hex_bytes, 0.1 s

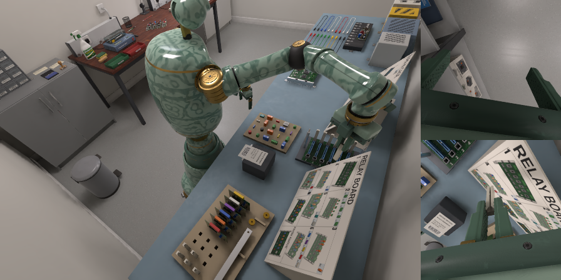R 334 578 404, 0 100 -1, 46 -1 -89, 11. L 96 991 1122, 0 100 0, -43 0 90, 110. Base. Camera 1697, -12 77 63, 99 15 0

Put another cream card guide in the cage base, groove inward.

93480783880F810762F19800800800800800800000800800800
